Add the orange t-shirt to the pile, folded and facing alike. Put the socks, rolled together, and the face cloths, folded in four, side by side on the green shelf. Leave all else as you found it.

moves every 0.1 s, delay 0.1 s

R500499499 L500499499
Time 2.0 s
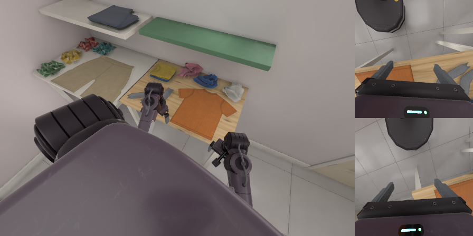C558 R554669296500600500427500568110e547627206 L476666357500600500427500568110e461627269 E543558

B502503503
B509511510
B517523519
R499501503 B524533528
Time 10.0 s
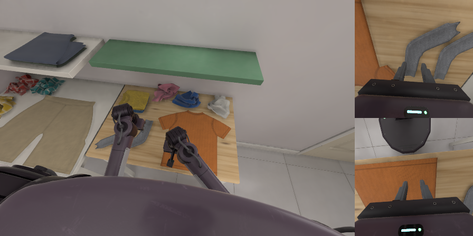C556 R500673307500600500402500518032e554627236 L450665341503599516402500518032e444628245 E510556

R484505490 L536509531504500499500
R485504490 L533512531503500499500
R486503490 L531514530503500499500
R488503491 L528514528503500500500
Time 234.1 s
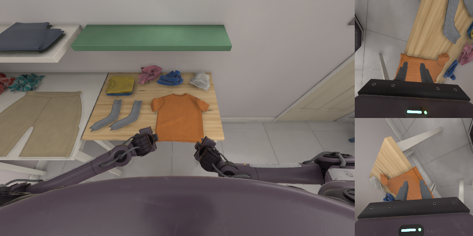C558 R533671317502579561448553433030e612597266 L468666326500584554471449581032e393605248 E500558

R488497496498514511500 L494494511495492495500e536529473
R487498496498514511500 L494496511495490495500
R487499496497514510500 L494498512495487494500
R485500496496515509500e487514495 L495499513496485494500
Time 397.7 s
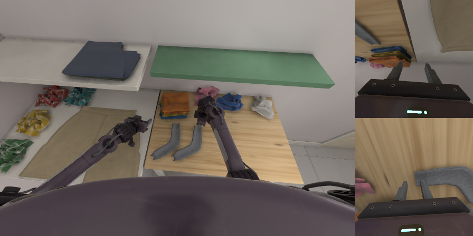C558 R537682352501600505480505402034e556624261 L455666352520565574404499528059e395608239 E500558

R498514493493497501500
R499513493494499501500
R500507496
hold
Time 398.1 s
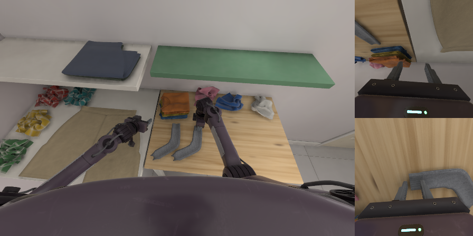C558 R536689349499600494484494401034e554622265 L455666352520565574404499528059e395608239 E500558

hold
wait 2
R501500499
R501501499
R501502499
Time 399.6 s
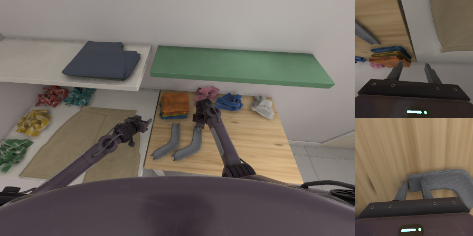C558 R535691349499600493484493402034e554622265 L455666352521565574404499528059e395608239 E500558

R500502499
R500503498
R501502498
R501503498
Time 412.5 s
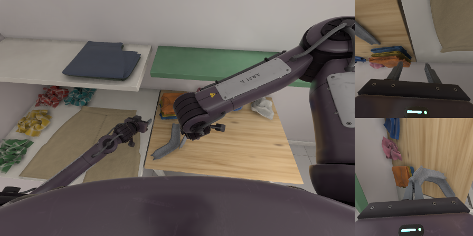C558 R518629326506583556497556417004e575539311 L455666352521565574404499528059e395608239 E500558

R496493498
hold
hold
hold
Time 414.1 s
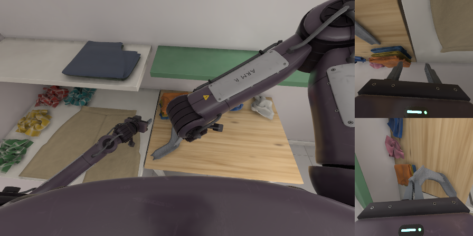C558 R516626326506581558498558419004e568533311 L455666352521565574404499528059e395608239 E500558

hold
hold
hold
hold
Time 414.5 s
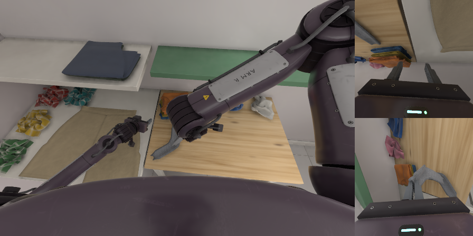C558 R516626326506581558498558419004e568533311 L455666352521565574404499528059e395608239 E500558

hold
hold
hold
hold
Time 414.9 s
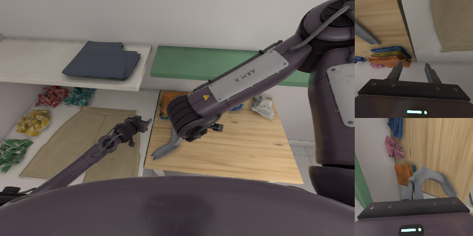C558 R516626326506581558498558419004e568533311 L455666352521565574404499528059e395608239 E500558

hold
hold
hold
hold
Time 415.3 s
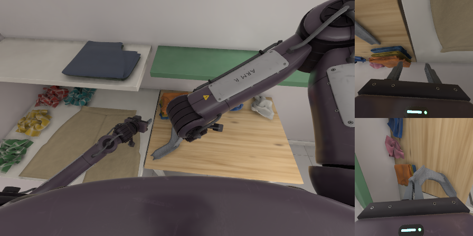C558 R516626326506581558498558419004e568533311 L455666352521565574404499528059e395608239 E500558

hold
hold
hold
hold
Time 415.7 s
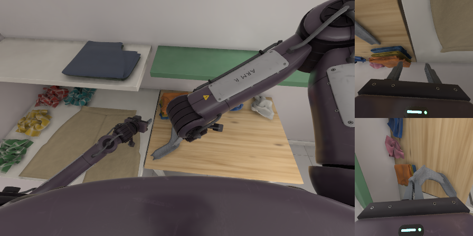C558 R516626326506581558498558419004e568533311 L455666352521565574404499528059e395608239 E500558

hold
hold
hold
hold
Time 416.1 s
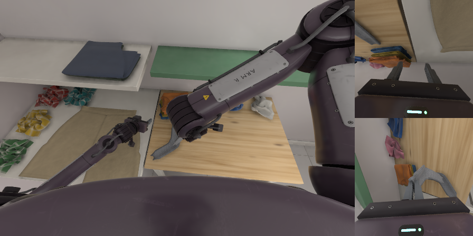C558 R516626326506581558498558419004e568533311 L455666352521565574404499528059e395608239 E500558

hold
hold
hold
hold
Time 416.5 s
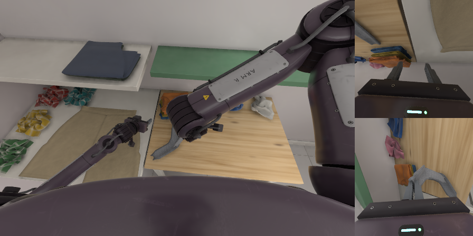C558 R516626326506581558498558419004e568533311 L455666352521565574404499528059e395608239 E500558

R493500494e488493500
R484500490e473487499
R479500489499500500500e469485497
R478501488498500500500e470486495
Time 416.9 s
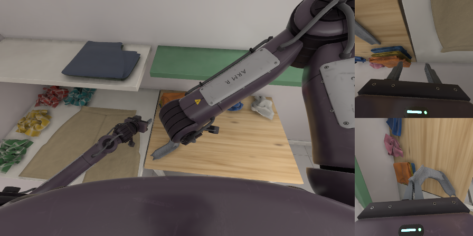C558 R511626323506582558498558418004e561530311 L455666352520565574404499528059e395608239 E500558

R478502488498499500500e469487493
R477503488498499500500e469489492
R478504488498500500500e469490491
R479505489498500501500e473493491
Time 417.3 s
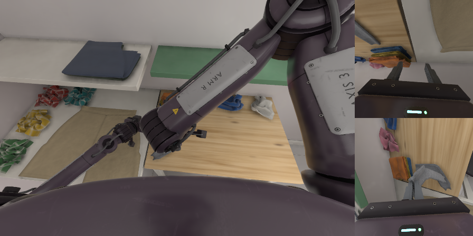C558 R501628319506583555498555417004e547524308 L455666352520565574404499528059e395607239 E500558

R480506491497500501500e480498494
R483507492497500500500e486507499
R488508494497499500500e491509501
R493510496497499501500
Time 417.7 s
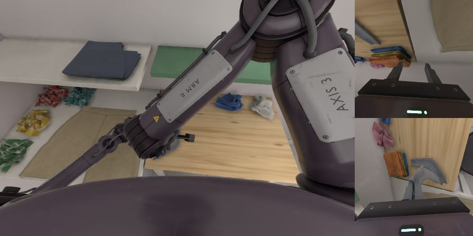C558 R492631315506585552498552414004e537523305 L456666352521565574404499528059e396608239 E500558

R497514499496500501500
R500520501494500501500
R502526503494500501500e509522510
R503531505494500501500
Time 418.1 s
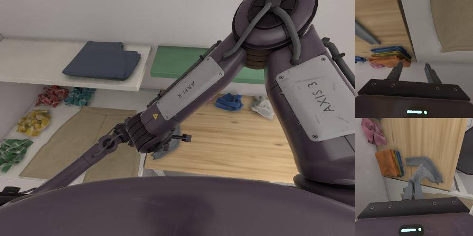C558 R490639316505589545498545411004e537528307 L456666352521565574404499528059e396608239 E500558

R502532506493500501500
R502530508493500501500e513527509
R504527509493501501500e518529509
R506526511493501501500
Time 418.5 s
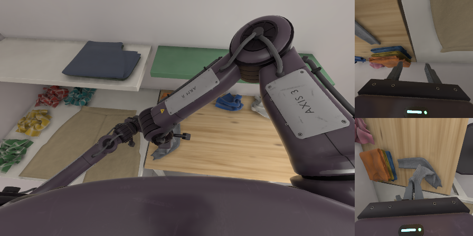C558 R491653319504593536497536407004e542539311 L456666352521565574404499528059e396608239 E500558

R508525513494501501500
R509524515494501501500
R509523516494501501500
R508522516494501502500e513518502
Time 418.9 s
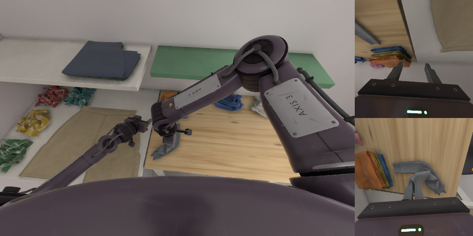C558 R494664326504597526495526404004e547548313 L456666352520565574404499528059e395608239 E500558

R507520516494501502500e514524501
R505519516494501501500e512525500
R505518516493500501500e506525499
R505517516493500501500e502520498
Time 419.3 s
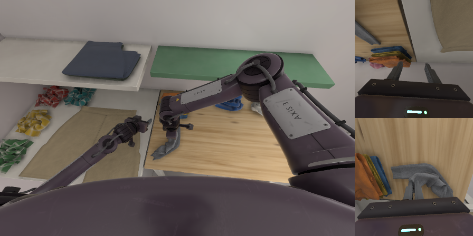C558 R496674333502599516494516402004e553557313 L455666352521565573404499528059e395607239 E500558

R504515517494500501500
R504515516495500501500
R504514515495500501500
R503512514495500501500
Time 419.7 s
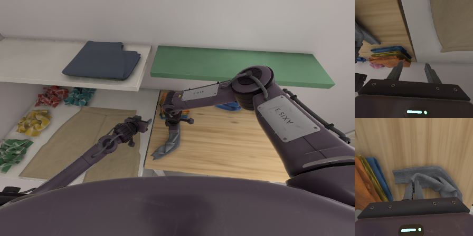C558 R498681341501600507493507400004e552565312 L455666352521565574404499528059e395608239 E500558

R503510514495500500500
R503509513496500500500
R502508511497500501500
R501506510497500501500e486516493
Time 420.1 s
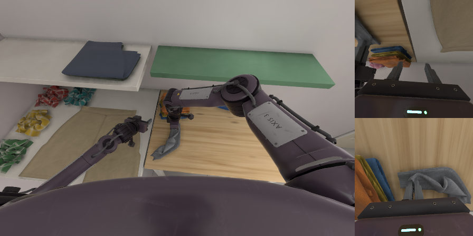C558 R499686347500600499494499400004e547570311 L456666352520565573404499528059e395608238 E500558

R502503505
hold
R502499499
hold
hold
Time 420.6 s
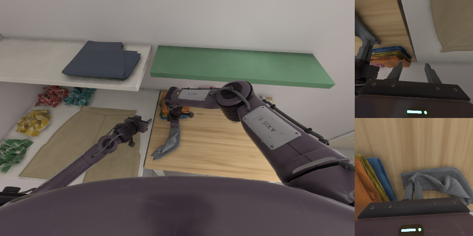C558 R499687349500600497494497400004e544574309 L456666352520565574404499528059e395607239 E500558

hold
R501501500498502500510
R502502501497503500522
R502502502496502500500
R501501503496500501500
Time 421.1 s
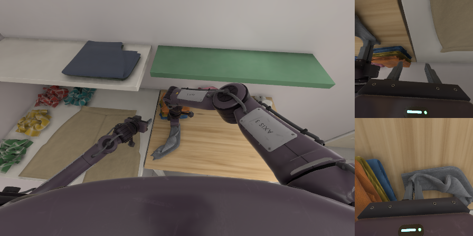C558 R500688350500600494491494401004e542575308 L455666352520565574404499528059e395607239 E500558

Re485513490
R501498499e491514491
Re492512492
hold
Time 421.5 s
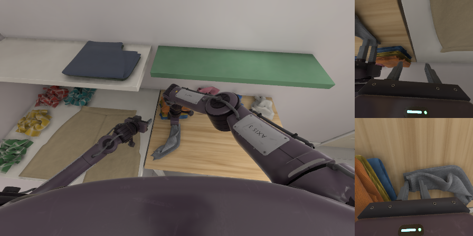C558 R499689352499600491491491401026e537580305 L456666352521565574404499528059e395607239 E500558

Re490508493
hold
Re490506493
hold
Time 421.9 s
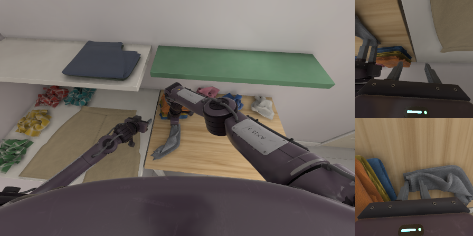C558 R499689352499600491491491401026e534583302 L456666352521565574404499528059e395608239 E500558

hold
R502498497
Re501504499
Re504507498
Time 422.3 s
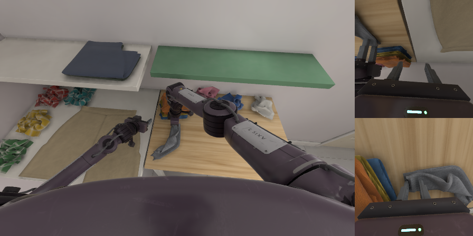C558 R499689352499600491491491401026e533584302 L456666352521565574404499528059e395608239 E500558

Re508506500
Re509507500
Re508507499
Re508509497
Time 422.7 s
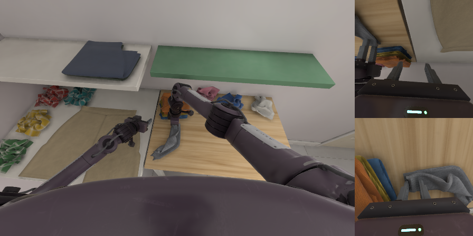C558 R500689351499600491491491401026e537587301 L456666352520565574404499528059e395608238 E500558

Re507511496
Re506512495
Re505512494
Re504513492
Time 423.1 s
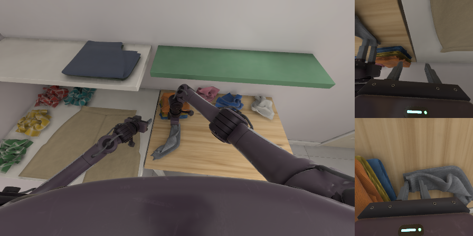C558 R499688351499600491491491401026e542593300 L455666352521565574404499528059e395607239 E500558

Re503513491
Re502514490
R501499499500500500510e500512490
R502499502498501500500e494499499
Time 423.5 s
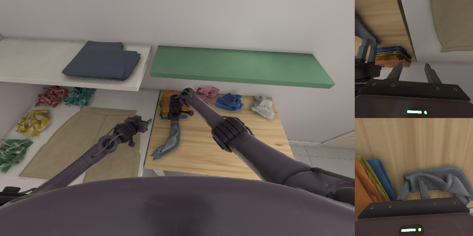C558 R500688351499600491491491401026e544599295 L455666352521565574404499528059e395607239 E500558

R501499504497500500516
R501499505497500500500
R501499504498500501500
R501499501
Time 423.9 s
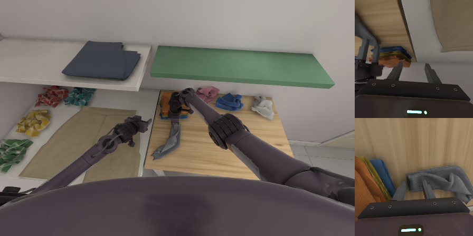C558 R500689353499599486491486401042e541596297 L455666352521565573404499528059e395608239 E500558

R502500498500500500500
hold
hold
hold
hold
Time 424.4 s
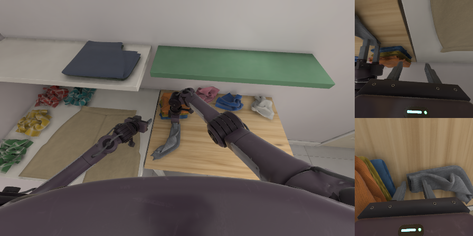C558 R500689354499599486491486401042e540595298 L456666352521565574404499528059e395608239 E500558

hold
hold
R502498497
hold
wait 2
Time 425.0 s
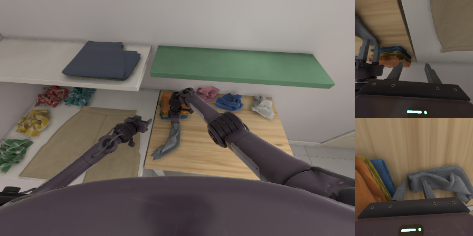C558 R500689354499599486491486401042e540595298 L455666352521565574404499528059e395608239 E500558

R501499498
R501500498
R501502498
R501502497
hold
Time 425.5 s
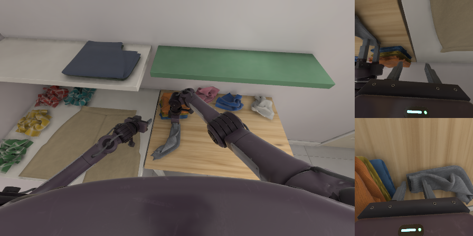C558 R500690354499599486491485401042e540595298 L455666352521565574404499528059e395607239 E500558

R501500498
hold
hold
hold
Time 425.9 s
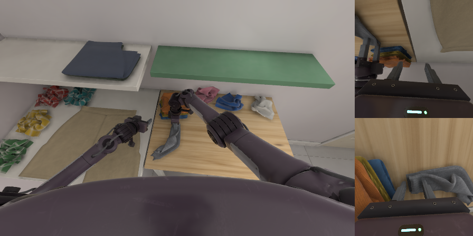C558 R500691353499599486491486401042e540595298 L455666352521565574404499528059e395608239 E500558

R502499497500500500495
R502500497
R502501498
R501501498
R501501497
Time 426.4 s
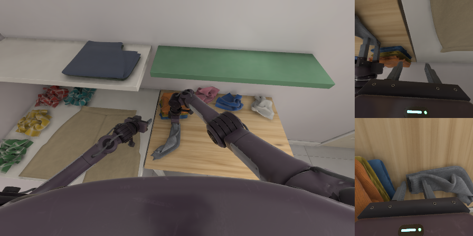C558 R500691354499599486491486401038e539595298 L455666352521565574404499528059e395608239 E500558

hold
R501502497500500500496
hold
R501501496500500501496
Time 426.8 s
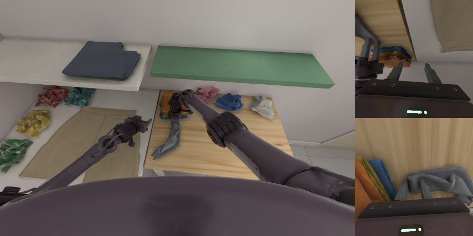C558 R500691354499599486491486401032e539595298 L455666352521565574404499528059e395608239 E500558

hold
hold
hold
hold
R501501497
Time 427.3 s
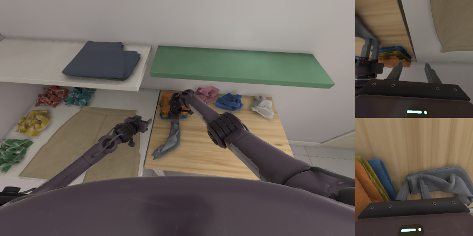C558 R500691354499599486491486401028e540595297 L455666352521565574404499528059e395608239 E500558

hold
hold
hold
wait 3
R501501497499500500494
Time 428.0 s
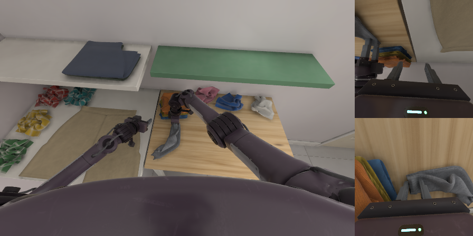C558 R500691354499599486491486401028e540595298 L455666352520565574404499528059e395608239 E500558

hold
hold
hold
hold
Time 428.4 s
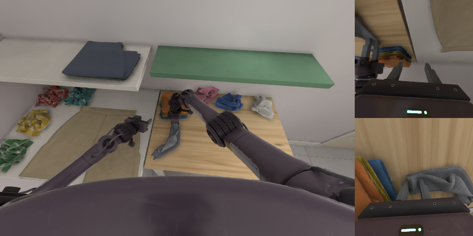C558 R500691354499599486491486401023e539594298 L455666352520565574404499528059e395608239 E500558

hold
R502501496500500500496
hold
hold
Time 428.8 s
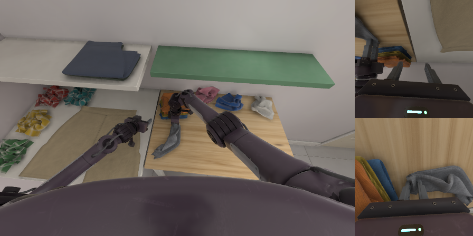C558 R500691354499599486491486401019e539594298 L455666352521565574404499528059e395608239 E500558

hold
R502502497500500501495
hold
hold
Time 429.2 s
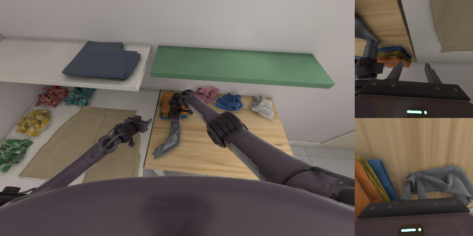C558 R500691354498599486491486401014e539595298 L455666352521565574404499528059e395608239 E500558

hold
R501501497500500500495
hold
hold
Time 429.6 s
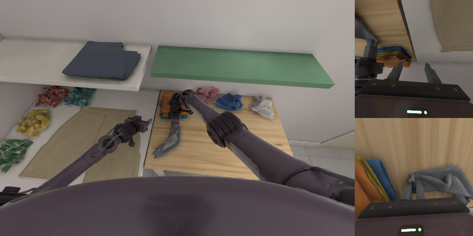C558 R500691353498599486491485401010e539595298 L455666352520565574404499528059e395608239 E500558

hold
R502502497500500500497
hold
hold
R502501498
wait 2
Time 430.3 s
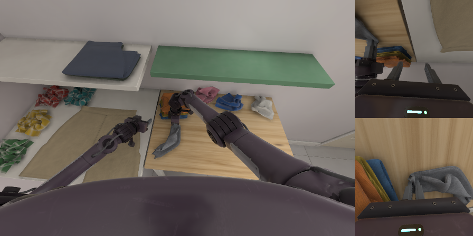C558 R500691353499599485492485401007e539594298 L455666352521565574404499528059e395608239 E500558

hold
hold
hold
hold
R502502497
hold
R502501497
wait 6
R502502497
hold
hold
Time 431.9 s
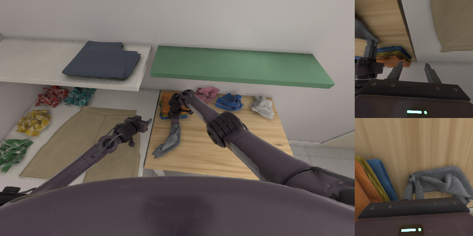C558 R500691353498599486492485401007e539595298 L455666352521565574404499528059e395608239 E500558

R502501498
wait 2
R502502497
hold
R502501497
hold
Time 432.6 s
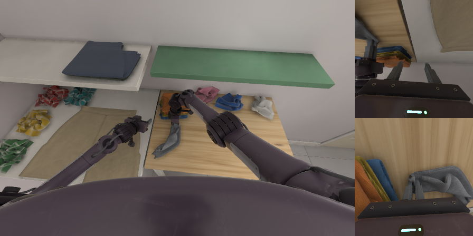C558 R500691353498599485492485401007e539595298 L455666352520565574404499528059e395608239 E500558

hold
hold
R502502497
hold
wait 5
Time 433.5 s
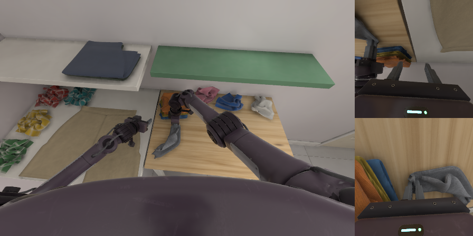C558 R500691353498599485492485401007e539595298 L455666352521565574404499528059e395608239 E500558

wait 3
R502501497
hold
hold
R502502497
hold
hold
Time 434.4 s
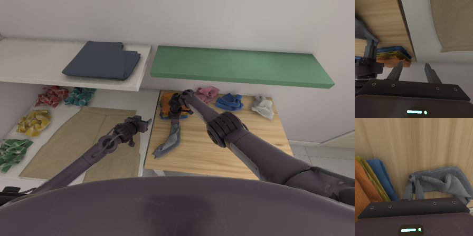C558 R500691353498599485492485401007e539595298 L456666352521565574404499528059e395608239 E500558

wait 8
R502501497
hold
hold
R502496498503498500500
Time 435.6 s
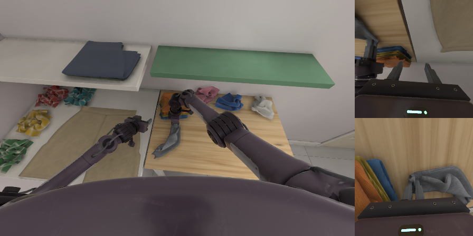C558 R500691353498599485491485401007e539595298 L456666352521565574404499528059e395608239 E500558

R502494495505495500500
R502492492505492500500
R503488491506491501500
R504485491507490501500
